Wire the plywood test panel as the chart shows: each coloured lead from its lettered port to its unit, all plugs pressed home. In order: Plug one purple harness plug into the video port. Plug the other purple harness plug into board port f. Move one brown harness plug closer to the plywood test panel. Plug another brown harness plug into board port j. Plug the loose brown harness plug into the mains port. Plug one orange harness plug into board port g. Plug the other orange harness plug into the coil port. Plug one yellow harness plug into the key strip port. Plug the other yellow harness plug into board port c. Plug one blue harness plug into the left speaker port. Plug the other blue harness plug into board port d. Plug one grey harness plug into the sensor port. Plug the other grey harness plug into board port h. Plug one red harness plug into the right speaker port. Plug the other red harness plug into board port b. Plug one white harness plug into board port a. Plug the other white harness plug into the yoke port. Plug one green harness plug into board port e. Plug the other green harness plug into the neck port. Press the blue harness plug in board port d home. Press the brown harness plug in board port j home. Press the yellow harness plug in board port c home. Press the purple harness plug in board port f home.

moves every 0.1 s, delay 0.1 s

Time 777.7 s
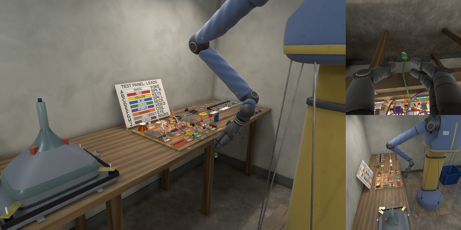C516 R575636542458587527430488430035t500471676i515528678m485528678e544492576

R495508501
hold
hold
hold
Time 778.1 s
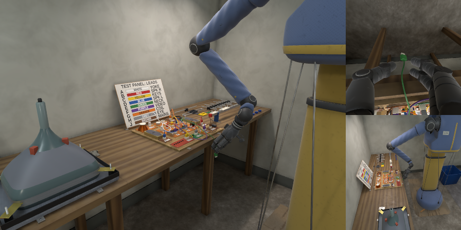C516 R573639543457586527430487429035t500470676i515528678m485528678e544493575

R499503501t500504500i500495500m500496500
R496507502
R494512503t500504500i500495500m500496500e494496499
R494514503t500499500i500499500m500500501
R495512502t500503499i500497499m500498499
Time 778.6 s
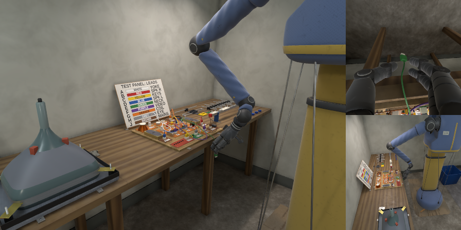C516 R571642544457586527430487429027t500474676i515523678m485524678e543493575

R498508501t500502501i500499500m500498500
R500504500t500503499i500497499m500497499
Rt500506498i500494498m500494498
Rt500501500i500499500m500499500
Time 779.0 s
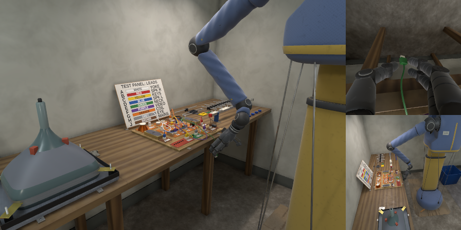C516 R570645544457586527430487429022t500477676i515521677m485522678e543493575

Rt500504500i500497500m500497500
Rt500496501i500503501m500503501
Rt500501500i500499500m500499500
Rt500501501i500499501m500499501
Rt500503501i500497501m500497501
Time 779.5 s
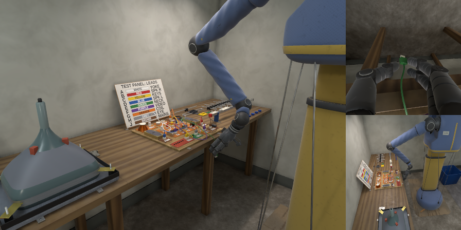C516 R570645544457586527430487429018t500479676i515519678m485520677e543493575

Rt500503501i500496501m500496501
Rt500504500i500495500m500495500
Rt500505500i500494500m500494500
Rt500505500i500494500m500494500
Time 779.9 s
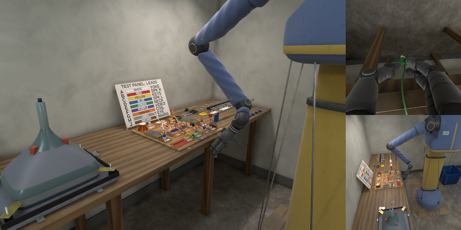C516 R570645544457586527430487429009t500483677i515514678m485515678e543493575

Rt500505500i500494500m500494500
Rt500499500i500499500m500494500
Rt500503499i500496498m500498499
Rt500507497i500493497m500497498
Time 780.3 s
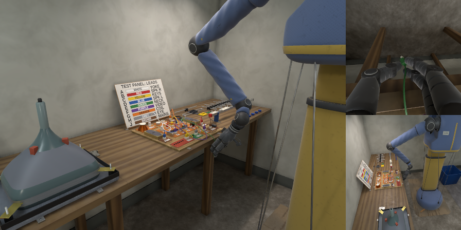C516 R570645544457586527430487429003t500484677i515512679m485509678e543493575

Rt500512495i500490496m500494497
Rt500512495i500489495m500494497
hold
Rt500510496i500488495
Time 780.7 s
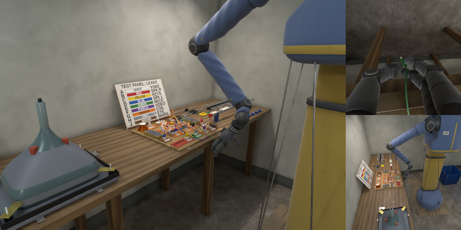C516 R570645544457586527430487429000t500489676i515513679m485504675e543493575

Rm500498499
hold
Rt500507497i500490496m500500499
Rt500498499i500499498m500508502
Rt500488501i500509499m500518503
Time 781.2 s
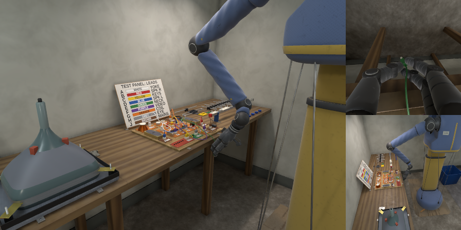C516 R570645544457586527430487429000t500489675i515513679m485504675e543493575

Rt500485501i500512499m500520503
Rt500487501i500512500
Rt500494500i500506500
Rm500502500
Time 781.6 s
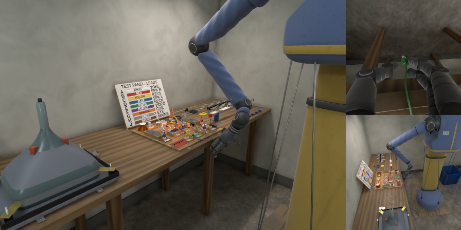C516 R570645544457586527430487429027t500474676i515525678m485524678e543493575

hold
hold
hold
hold
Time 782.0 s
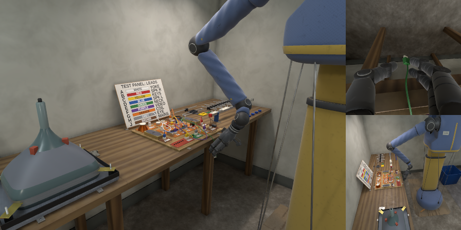C516 R570645544457586527430487429029t500473676i515525678m485525678e543493575

hold
hold
R502498498
R504494497t500497500i500503500m500503500
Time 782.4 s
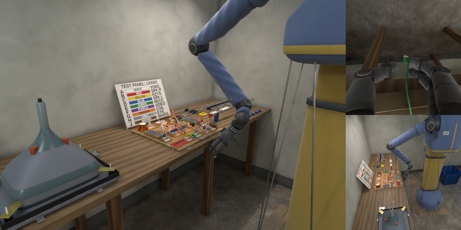C516 R570645544457586527430487429029t500473676i515525678m485525678e543493575

R508487496
R512482495500501500500
R514480494
R515480493500500500500
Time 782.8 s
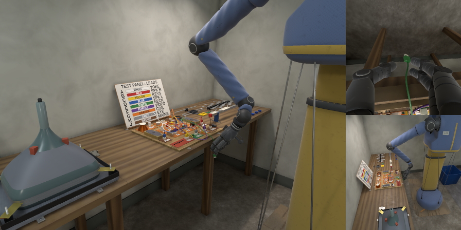C516 R574639543458587527430487430034t500471676i515528678m485528678e544492576

R513484493
R509489495
R505495497
hold
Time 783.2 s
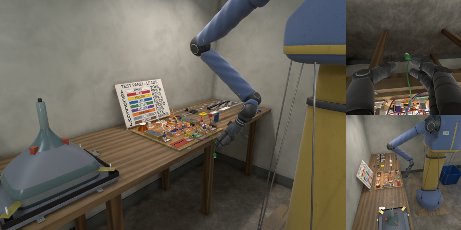C516 R578633540458587526430488430035t500470676i515528678m485528678e546494576

hold
R500501500499498501500
R501500500498496501500
R501500502496493503500
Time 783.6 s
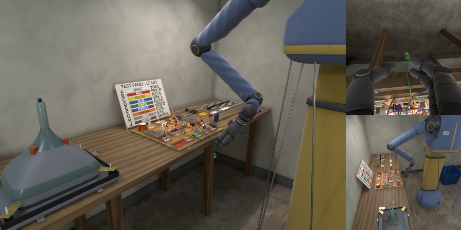C516 R578633541457587525431486429035t500470676i515528678m485528678e546494576

R500501502493490504500
R500501503491486505500e511489514
R499501504490483506500e518486519
R500501506489483507500e522485521
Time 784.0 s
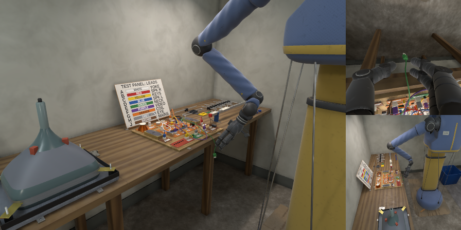C516 R578633541450586509444476421035t500470676i515528678m485528678e551492581

R498502505489483508500e521488518
R496505505491485507500e518491514
R492508503493488506500e514494510
R489511502495492504500e510495507
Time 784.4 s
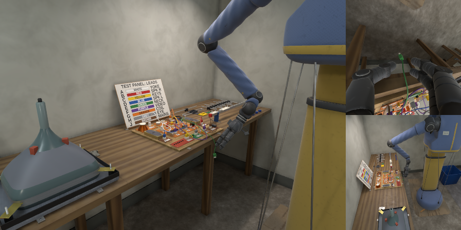C516 R576634543442580486466460415035t500470676i515528678m485528678e559489586

R489512501497496502500e505498503
R491510500
R493507499
hold
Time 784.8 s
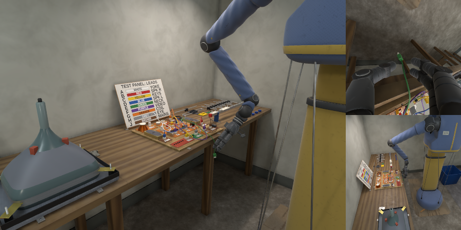C516 R572638543440578480471456415035t500470676i515528678m485528678e561489587

hold
R501501499
hold
R500501499
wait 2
R499500499
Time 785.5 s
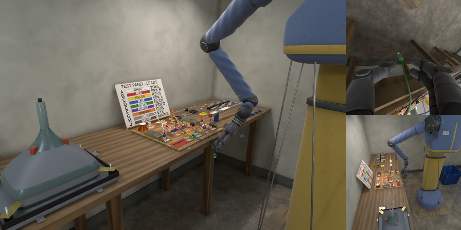C516 R572639543441578480471456415035t500470676i515528678m485528678e560489587

hold
hold
hold
R497504499t500504500i500495500m500495500
R494508499500500499500
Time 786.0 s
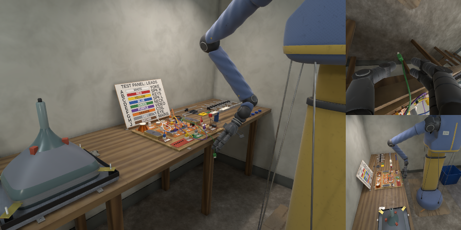C516 R571639543441578480471456415033t500471676i515527678m485527678e560489587

R492512499499501499500t500504500i500495500m500495500
R491514500499501498500t500500501i500499500m500499500
R493513500t500503499i500497499m500497499
R495509500t500502500i500499500m500499500
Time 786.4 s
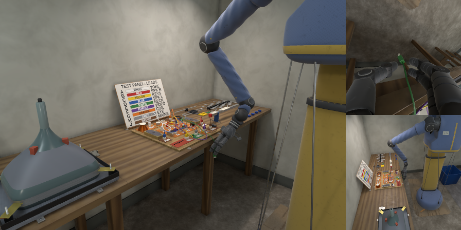C516 R567644544442579479470455416026t500474676i515523678m485523678e559490586

Rt500504499i500497499m500497499
Rt500507498i500495499m500494498
Rt500499500i500501500m500501500
Rt500501500i500499500m500499500
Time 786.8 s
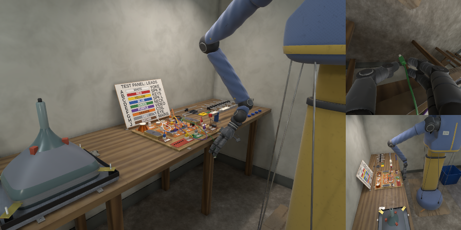C516 R567645544442579479470456416018t500479675i515520677m485519677e559490585

Rt500500501i500499501m500500501
Rt500502501i500497501m500497501
Rt500503501i500497501m500497501
Rt500503500i500496500m500496500
Rt500504500i500495500m500495500
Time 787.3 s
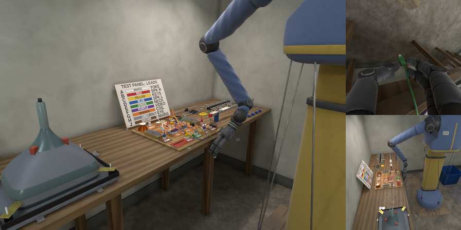C516 R567645544442579479470456416013t500481676i515517678m485517678e559490585

Rt500504500i500495500m500495500
Rt500504500i500495500m500495500
Rt500504500i500495500m500495500
Rt500499500i500499500m500495500
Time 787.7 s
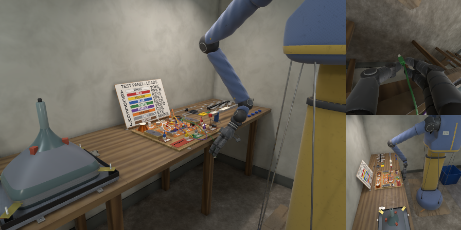C516 R567645544442579479470456416004t500485676i515512679m485511678e559490585

Rt500502499i500497499m500499499
Rt500506497i500494497m500497498
Rt500511495i500491496m500494496
Rt500511496i500491496
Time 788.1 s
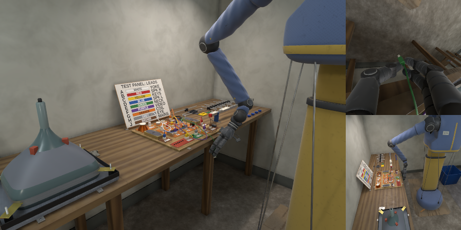C516 R567645544442579479470456416000t500487675i515512678m485507676e559490585

hold
Rt500508497i500490496m500498500
Ri500489496
hold
Rt500508497i500488496
R501499498t500515493i500483493m500493497
R503495496t500522488i500477489m500487493
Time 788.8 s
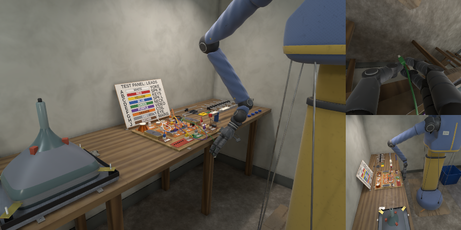C516 R567645544442579479470456416000t500488675i515512678m485503675e559490585

R506488494t500523488i500476489
R509480491502498500500i500475488m500489494
R511473490505495500500
R510467489509491500500
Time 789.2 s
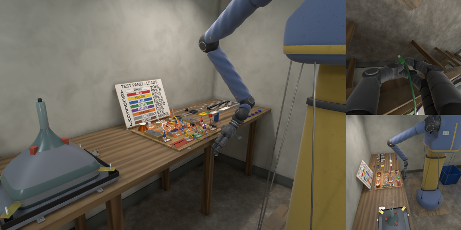C516 R570639541443579480471458414000t500490675i515512678m485500674e558486587

R508465491514487499500
R505465493518483498500
R503467496520479497500e474470500
R501470498520477497500
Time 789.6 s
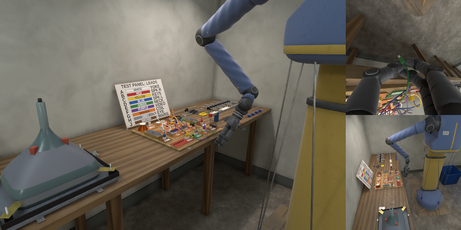C516 R573624538448584487489478403000t500490675i515512678m485500674e550475588

R499473500520477496500
R499475502520476495500
R498476503520476494500
R498476504519476494500
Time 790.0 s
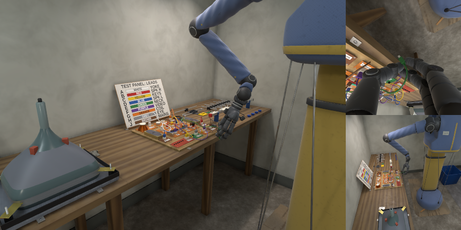C516 R573613539457590496522507403000t500490675i515512678m485500674e541463588

R498477504518475493500
R498477503517474492500
R497478504517475491500
R495479507516475490500
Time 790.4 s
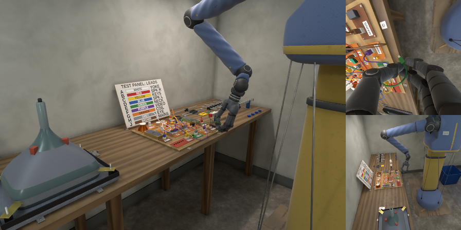C516 R572603541466594506557526422000t500490675i515512678m485500674e533449587

R492482510515474489500
R488484514515474488500t500521489i500474487
R485487517514474487500
R482488520513474486500
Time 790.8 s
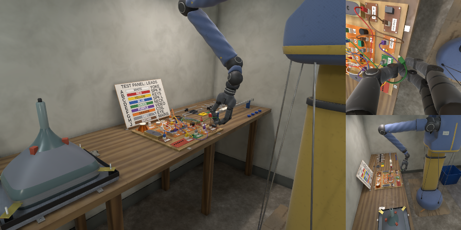C516 R568596546476596517584529455000t500490675i515512678m485500674e525431584

R482488522513474485500
R482488522512474485500
R481489522511474484500
R481489523510475483500
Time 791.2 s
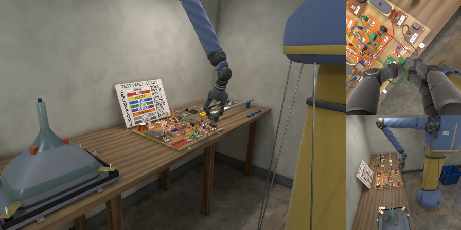C516 R561591555487596526599515495000t500490675i515512678m485500674e521415580

R481489522510475482500
R481490522509475482500
R481491522508475481500
R480491522507475481500
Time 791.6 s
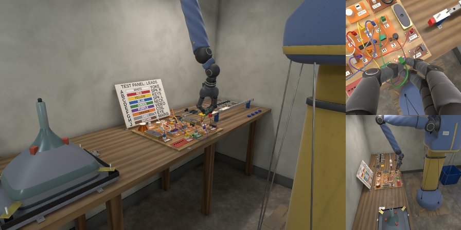C516 R553587565499594535594489532000t500490675i515512678m485500674e520407578

R477493523507476480500
R474496523506476480500
R470500522505477479500
R467502523504477478500
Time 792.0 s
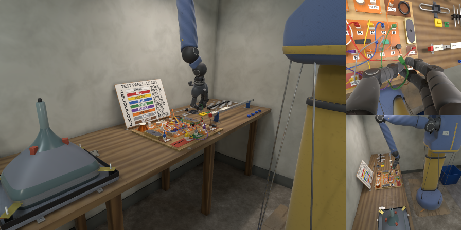C516 R543584575511589544570462560000t500490675i515512678m485500674e519406577

R464504523503477478500
R464504523502477478500
R464505522501478477500
R464504523500479477500t500520490i500473486
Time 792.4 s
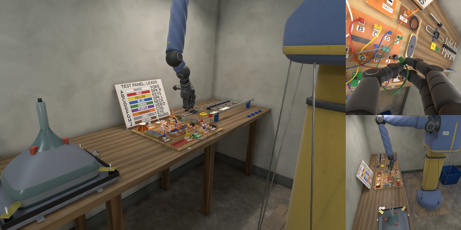C516 R528585585523583552531444576000t500490675i515512678m485500674e519414578

R464505523500479477500
R464505523499479476500
R465507522499481478500
R465510522499485481500
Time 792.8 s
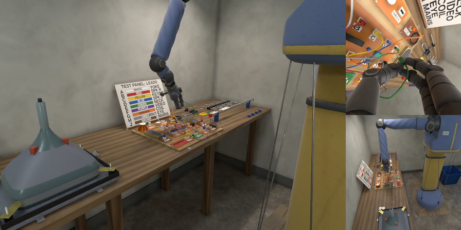C516 R513586595534574558487443581000t500490675i515512678m485500673e520428579

R464514523499489486500
R464519523499493491500
R466521521500496496500
R471521518
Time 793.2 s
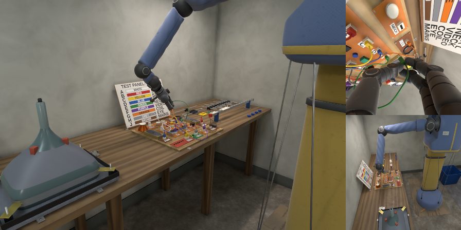C516 R498592604539570560466450580000t500490675i515512678m485500673e521447578

R477517514
R485512510
R492507505
hold
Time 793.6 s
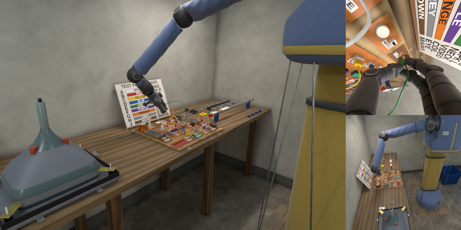C516 R489598610540569561465450579000t500490675i515512678m485500673e521456576

R500501500501499501500
R501500500
hold
hold
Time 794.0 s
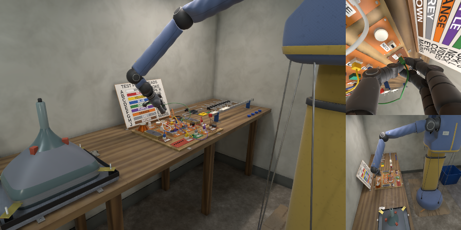C516 R489599610539569562465449579000t500490675i515512678m485500673e521456576

hold
R502499501
hold
hold
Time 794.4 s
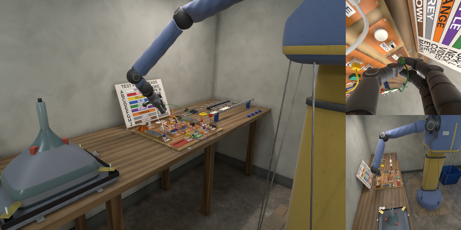C516 R489599610538569562465449579000t500490675i515512678m485500673e521456576

hold
hold
hold
R501504499e496505495
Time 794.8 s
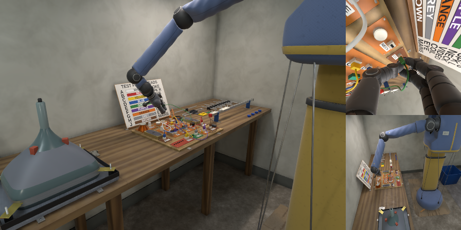C516 R489599610538569562465449579000t500490675i515512678m485500673e521456576

R500509497501499501500
R498516495502498502500
R499520494502498502500i500472485
R501520496501499502500
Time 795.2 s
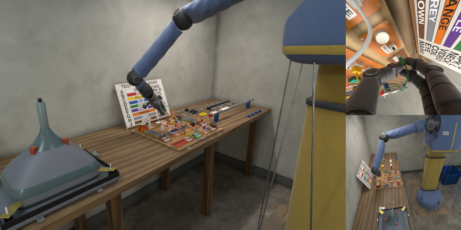C516 R488604609536568563465447577000t500490675i515512678m485500673e521461574

R502515499
R503510501
R503506501
hold
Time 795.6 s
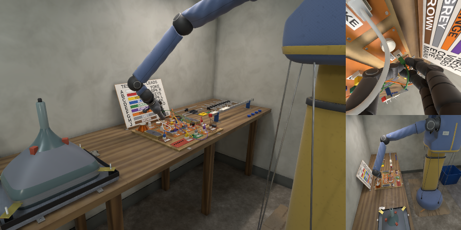C516 R488609609535568564465446577000t500490675i515512678m485499673e521465573

R502501500500499501500
hold
hold
hold
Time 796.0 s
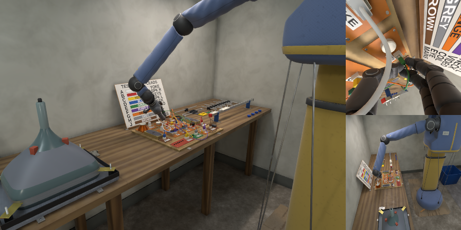C516 R488610609534568564465446576000t500490675i515512678m485499673e521465573

R502500501
R503501501
R503501502
R503501501
R502502501t500519491
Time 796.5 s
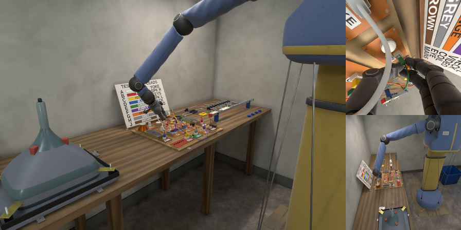C516 R489610610534568564465446576000t500490675i515512678m485499673e521465573

R502503500
R501503500
R501500500
hold
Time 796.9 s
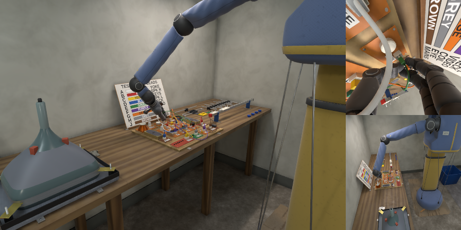C516 R489611610534568564465446576000t500490675i515512678m485499673e521465573

hold
hold
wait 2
R501502499
R501504499
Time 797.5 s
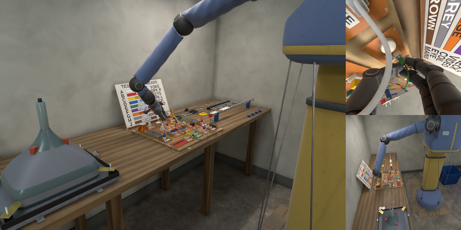C516 R489611610534568564465446576000t500489675i515512678m485499673e521465573

R501505500e496507494
R501507500e495507493
R501508499500500500500
R501509499t500523487i500476489
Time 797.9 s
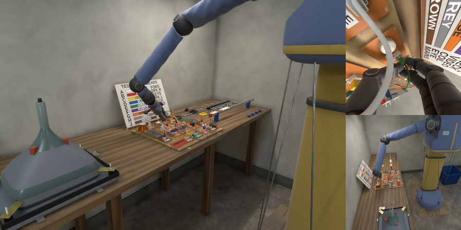C516 R489611610535568565465446576000t500490675i515512678m485499673e520466572

R501510499
R501510499
hold
hold
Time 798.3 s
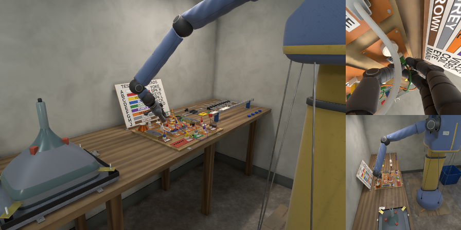C516 R489613610535568565464446576000t500492674i515514679m485500674e520467571

R501503500
R500502500
R500500500
R501499499t500520489i500476489m500490495
